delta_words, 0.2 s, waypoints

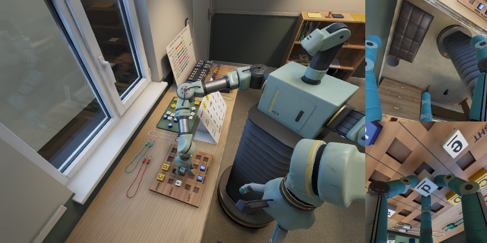R -57 949 502, -15 99 3, -98 -15 13, 32, tips 0 -25 147, 21 11 147, -20 12 146. L 183 468 115, 0 100 0, -59 0 81, 142, tips 0 82 147, 71 -41 147, -71 -41 147. Base. Camera 1820, -4 73 68, 100 6 0

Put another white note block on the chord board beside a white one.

R down 12 near 7 ccw 2 close 14t500506498i494497498m507496497 L right 0 tipaway 0 B500500500
